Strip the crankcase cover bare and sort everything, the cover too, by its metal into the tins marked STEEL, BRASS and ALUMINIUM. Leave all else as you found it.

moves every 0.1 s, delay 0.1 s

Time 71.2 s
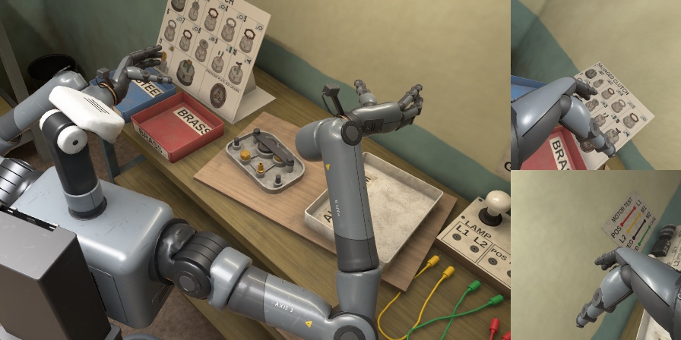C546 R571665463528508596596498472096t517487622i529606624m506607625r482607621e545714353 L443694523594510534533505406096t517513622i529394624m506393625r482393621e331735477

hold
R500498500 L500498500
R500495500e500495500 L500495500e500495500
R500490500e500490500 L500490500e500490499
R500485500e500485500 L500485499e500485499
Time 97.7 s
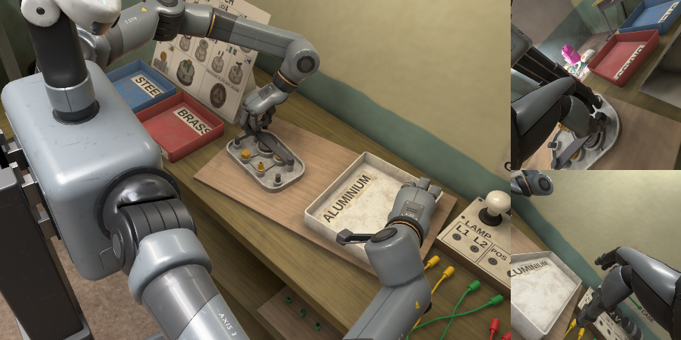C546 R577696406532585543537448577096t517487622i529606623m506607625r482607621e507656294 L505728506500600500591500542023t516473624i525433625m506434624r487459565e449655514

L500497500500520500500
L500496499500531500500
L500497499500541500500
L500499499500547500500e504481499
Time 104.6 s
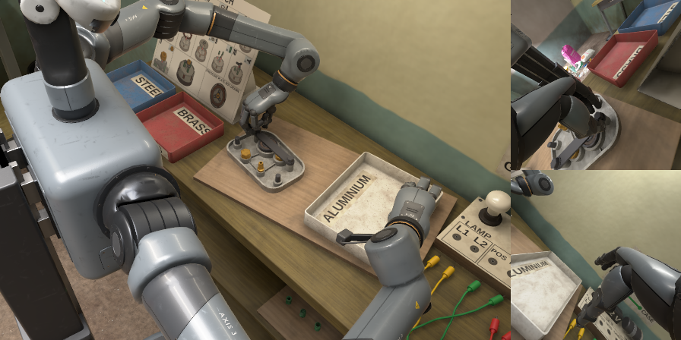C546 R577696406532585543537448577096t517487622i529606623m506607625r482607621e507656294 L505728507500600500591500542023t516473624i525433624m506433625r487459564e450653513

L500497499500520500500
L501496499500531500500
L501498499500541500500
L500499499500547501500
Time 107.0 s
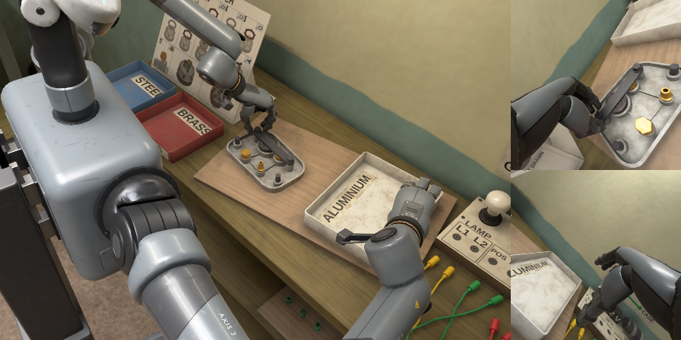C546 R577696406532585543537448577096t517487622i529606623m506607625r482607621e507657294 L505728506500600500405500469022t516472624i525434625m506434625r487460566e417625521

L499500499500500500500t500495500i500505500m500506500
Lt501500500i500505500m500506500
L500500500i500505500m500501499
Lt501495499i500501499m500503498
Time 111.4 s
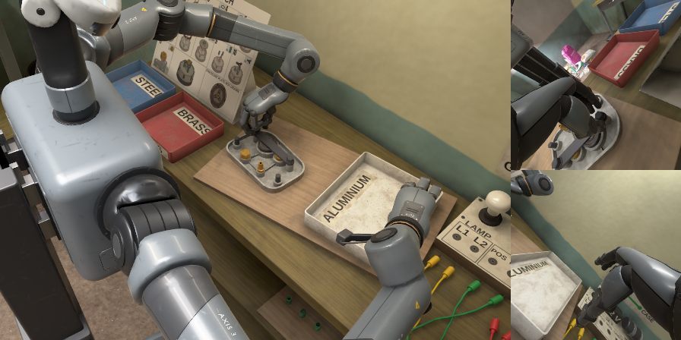C546 R577696406532585543537448577096t517487622i529606623m506607625r482607621e507657294 L505728506500600500591500542024t516474624i525433625m506433625r487460565e449655514

L500499500500510500500r500500501
L500497500500520500500r500500501
L500496500500531500500e507484497
L500498500500541500500e508483497
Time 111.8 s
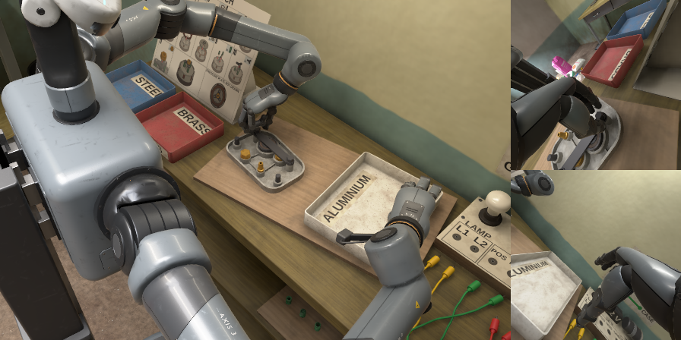C546 R577696406532585542537448577096t517487622i529606623m506607625r482607621e507656294 L505727506500600499598500521024t516474624i525433625m506433625r487460566e451653513

L500499500500547500500
L500499500500548500500
L500499500500548500500
L499500500500548500500
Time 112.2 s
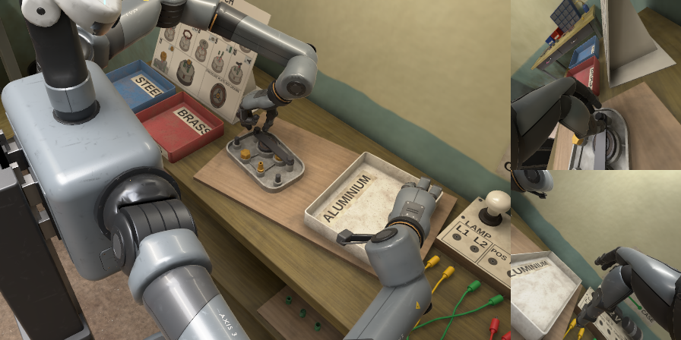C546 R578696405532585543537448577096t517487622i529606623m506607625r482607621e507656294 L505727506500600500588500452024t516474624i525433625m506433625r487460567e452645513

L499500500500548500500
L500500499500548500500
L500500499500548501500
L499500500500548501500
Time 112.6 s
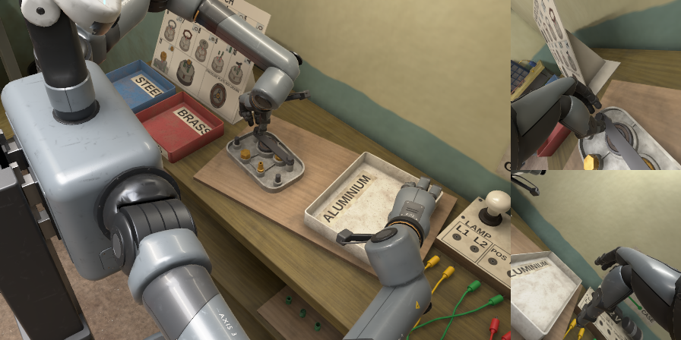C546 R577696406532585543537448577096t517487622i529606623m506607625r482607621e507657294 L505727506500600500523500403024t516474624i525433625m506433625r487460567e444636516

L500499500500547500500
L500499499499545500500
L499500499499542500500e469487505
L499500500500538500500
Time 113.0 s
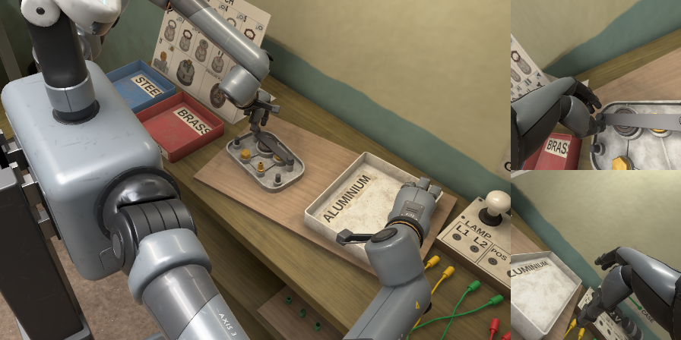C546 R577696406532585543537448577096t517487622i529606623m506607625r482607621e507657294 L505727505500600500455500411024t516474624i525433625m506433625r487460567e430629520

L499500500500535500500
L500501500499532500500
L500501500499529500500
L500500501499527500500
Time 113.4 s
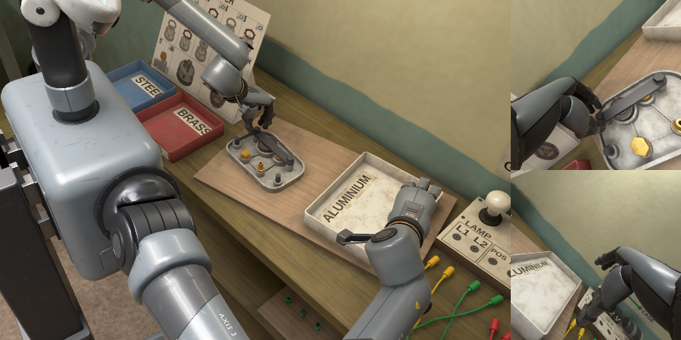C546 R577696406532585543537448577096t517487622i529606623m506607625r482607621e507657294 L505727505500600500417500444024t516474624i525433625m506433625r487460567e419627521

L499501501500523500500
L500503500500518500500
L500503500499511500500t501494500i499507500m500505500
hold
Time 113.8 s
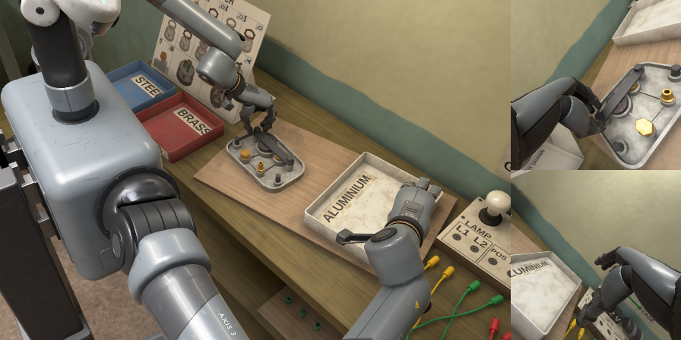C546 R577696406532585543537448577096t517487622i529606623m506607625r482607621e507657294 L505728505500600501405500467024t516473624i525433625m506433625r487460567e416626521

L500500500500501500500t500494500i499507500m500505500
L500500500t500497500i499507500m500506500
Lt500500499i499507500m500505500
Li500502499m500506500
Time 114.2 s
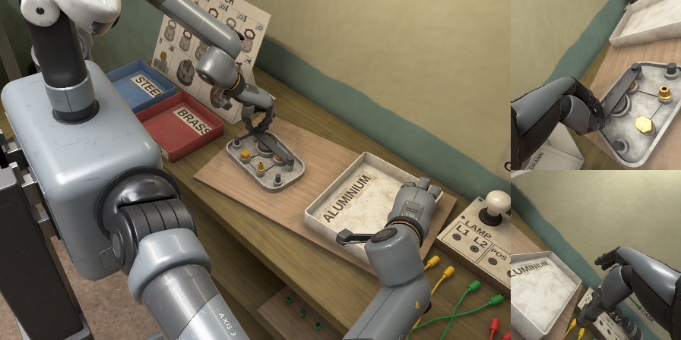C546 R577696406532585543537448577096t517487622i529606623m506607625r482607621e507656294 L505728505500600500405500469011t517469624i524442626m506441625r487460567e415626521

Lt501494499i500505498m500502499
Lt501487497i499507497m500503498r500500498
Lt502482495i499509497m500505497r500500497
Lt501486496i499508497m500504497r500500497
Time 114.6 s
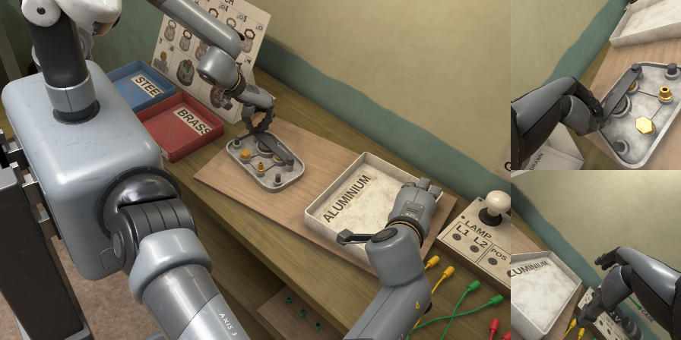C546 R577696406532585543537448577096t517487622i529606623m506607625r482607621e507656294 L505728505500600500405500469009t517468624i524443625m506442625r487460565e416626521

Lm500505497r500500497
Lm500506497r500500497
Lr500500497
Lt502487496r500500497
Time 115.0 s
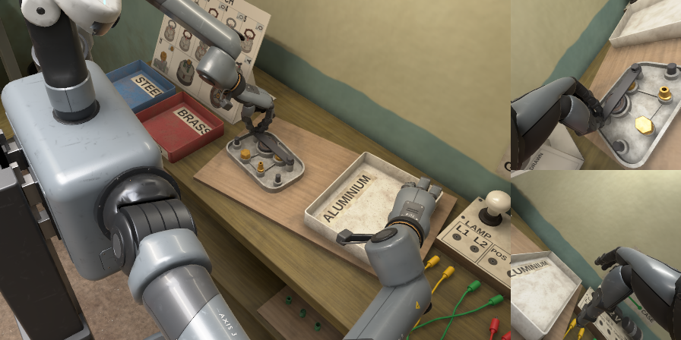C546 R577696406532585543537448577096t517487622i529606623m506607625r482607621e507656294 L505728505500600500405500469009t516467623i524443625m506442624r487460561e416626521

Lt502486496i499509497r500500497
L500500501500496500500
L500500500500490500500r500499498
L500500500500483500500t502484495i499510497m500507497
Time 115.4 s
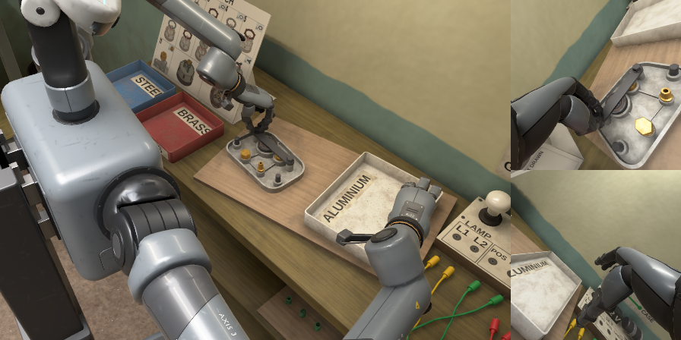C546 R577696405532585543537448577096t517487622i529606623m506607625r482607621e507656294 L505728505500600500407500463008t516467623i524444625m506442624r487459558e416627521

L500500501500476500500r500499499
L501499501500470500500r500499499e518503500
L501499501501466500500t503483495r500499499
L501499502501463500500
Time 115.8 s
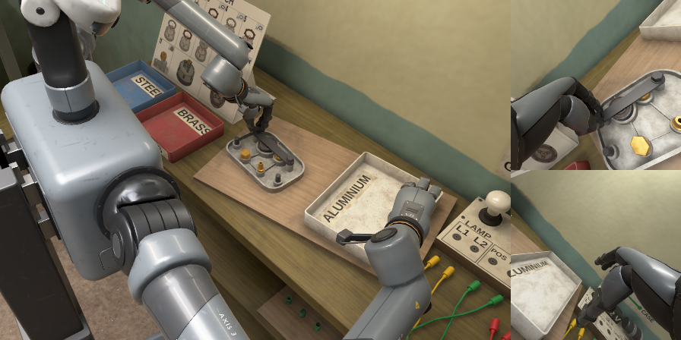C546 R577696406532585543537448577096t517487622i529606623m506607625r482607621e507656294 L505728505500600500432499427008t516467624i524444625m506442624r487458557e424629521

L500499502501459499500
L500499502501455500500e537508493
L500500502501451500500
L500499502501449500500
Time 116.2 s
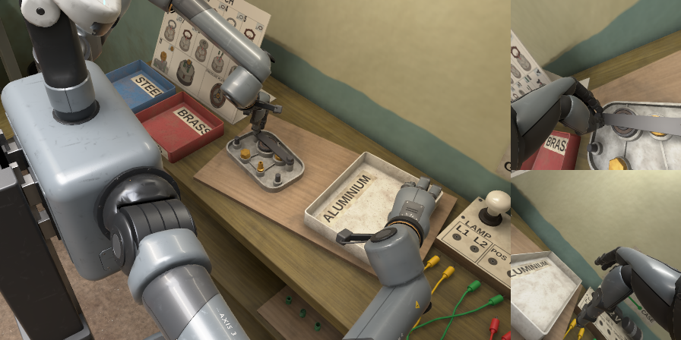C546 R577696406532585542537448577096t517487622i529606623m506607625r482607621e507656294 L505728506500600500493500400008t516467624i524444625m506442624r486458556e439633518

L499499501500448500500
L499499501500447500500
L499499501500446500500
L498499500500447500500
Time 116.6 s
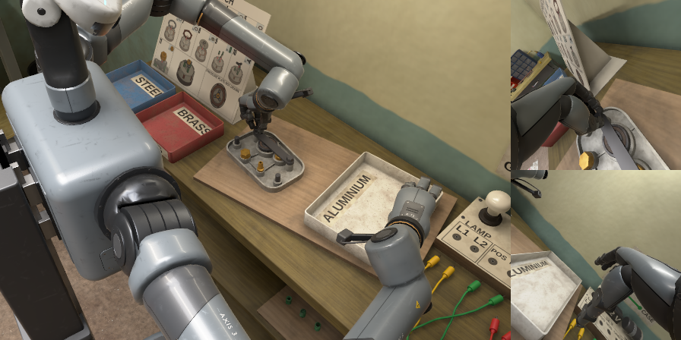C546 R578696406532585542537448577096t517487622i529606623m506607625r482607621e507656294 L505728506500600500559500420008t516467624i524444626m506442625r486458556e447640515

L498499499501447500500
L498500499501447500500e509512495
L498500499500447500500
L499499499500452499500
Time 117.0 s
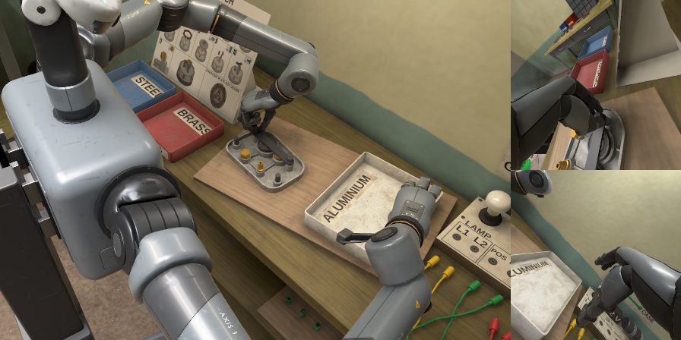C546 R577696406532585542537448577096t517487622i529606623m506607625r482607621e507656294 L505728506500600500599500488008t516467624i524444626m506442625r486458556e452648512

L499499498500461499500
L499500498500473500500t501492498i500505498m500504498
L499499499500486500500t499500500i500501500m500501500e497499502
L500499499500495500500t500501500i500499500m500499500
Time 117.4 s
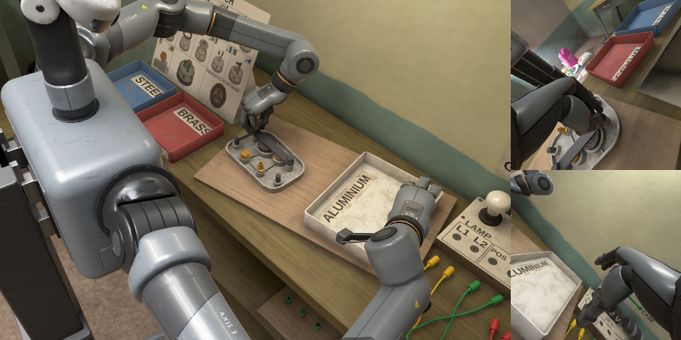C546 R577696406532585542537448577096t517487622i529606623m506607625r482607621e507656294 L504728506500600500591500541009t516468624i524443626m506441625r486458556e449652514

L500500499t500501500i500498500m500498500
L500500499500500500500t500501500i500498500m500498500
Lt500502500i500497500m500497500
Lt500507499i501490499m500493500r500501504
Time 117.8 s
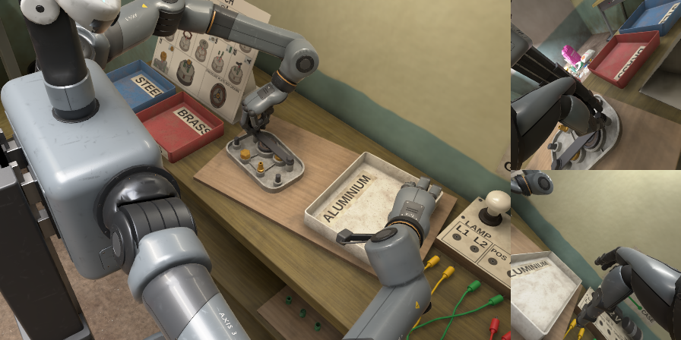C546 R577696406532585543537448577096t517487622i529606623m506607625r482607621e507656294 L504728506500600500591500542014t516470624i525441626m506439625r486458556e449652514

Lm500495500r500502506
Lt501503500i501494499r500502507
Lt501499500i500499500m500499500r500501506
L499500501500501500500
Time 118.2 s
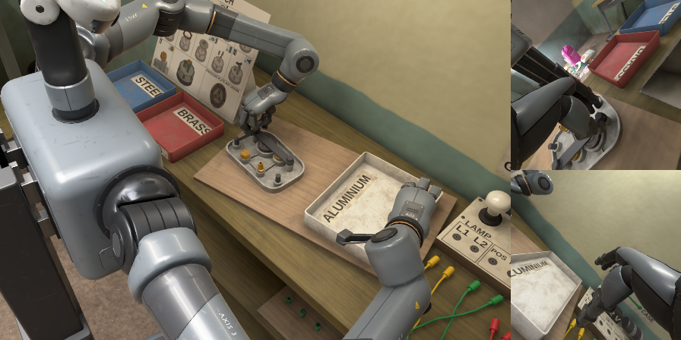C546 R577696406532585543537448577096t517487622i529606623m506607625r482607621e506656294 L504728506500600500591500542026t517475624i525432625m506434625r487460563e449652514

L500500501500503500500t500498500r500500502
L500499500500510500500r500500501
L500497500500520500500
L501496500500531500500
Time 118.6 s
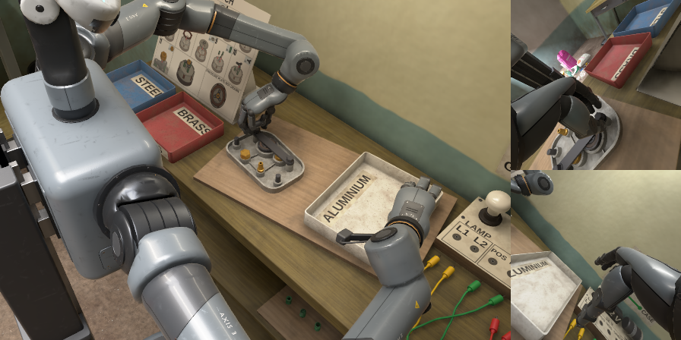C546 R577696406532585542537448577096t517487622i529606623m506607625r482607621e506656294 L504727506500600500596500526024t517473624i525433625m506433625r487460566e451650513

L502498499500541500500
L501499499500547500500
L500499500500548500500
L500499500500548500500
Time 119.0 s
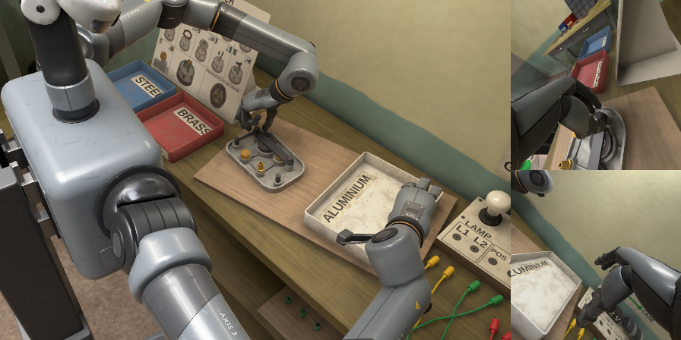C546 R578696405532585543537448577096t517487622i529606623m506607625r482607621e507656294 L505727506500600500592500460024t517473624i525433625m506433625r487460566e452644513

L500500499500548500500
L500500500500548501500
L500500500500548501500
L500500500500548500500
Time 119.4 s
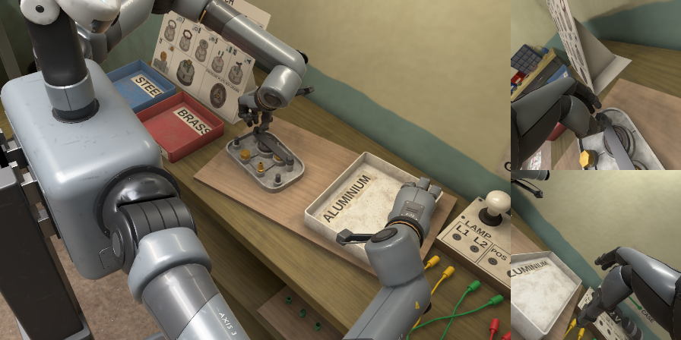C546 R577696406532585543537448577096t517487622i529606623m506607625r482607621e507656294 L505727506500600500540500408024t517473624i525433625m506433625r487460566e447636515

L499500499500548500500
L499499499500547500500
L499500500499545501500
L499500500499541501500
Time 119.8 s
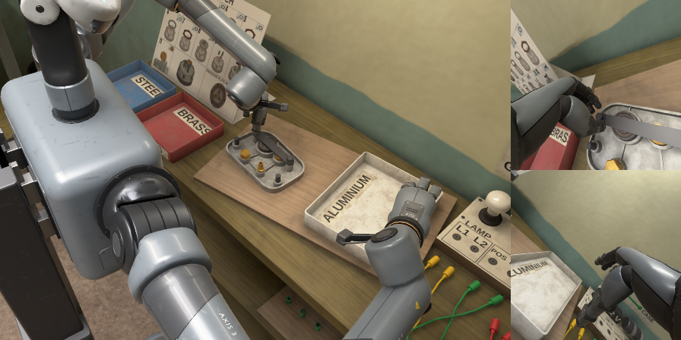C546 R577696406532585543537448577096t517487622i529606623m506607625r482607621e507656294 L505727505499600500469500405024t517473624i525433625m506433625r487460566e434629519

L500500499500538500500
L500500499500535500500
L500500500499532500500e474492501
L499500501499530500500
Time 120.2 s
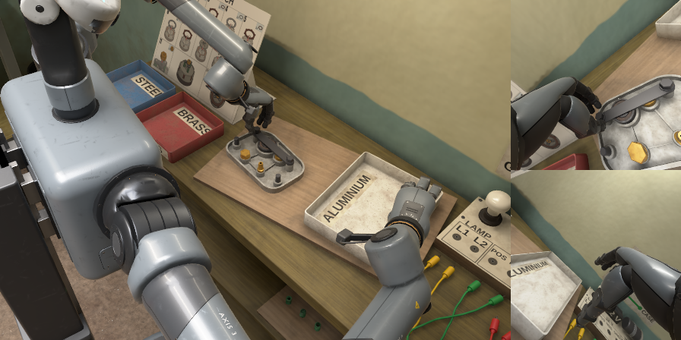C546 R577696406532585543537448577096t517487622i529606623m506607625r482607621e507656294 L505727505499600501428500430024t517473624i525433625m506433625r487460566e425627521

L499500500499527500500
L500501500499523500500
L500503501500518500500
L500503501500511500500t500495500i499506500m500506500
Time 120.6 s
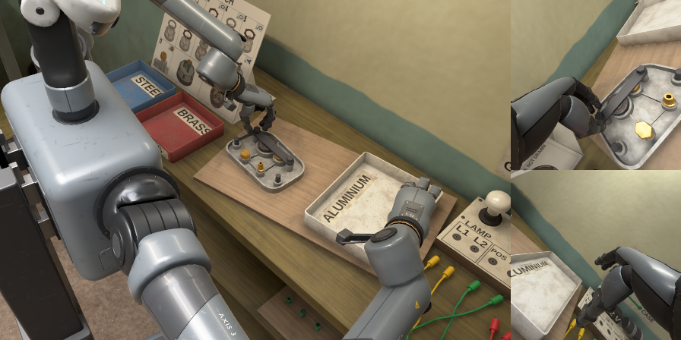C546 R577696406532585543537448577096t517487622i529606623m506607625r482607621e507656294 L505727505500600501406500465024t517473624i525433625m506433625r487460566e416625521

hold
L500501500t500495500i499507500m500506500
L500500500500500500500t500496500i499507500m500506500
Lt500501500i499507500m500506500
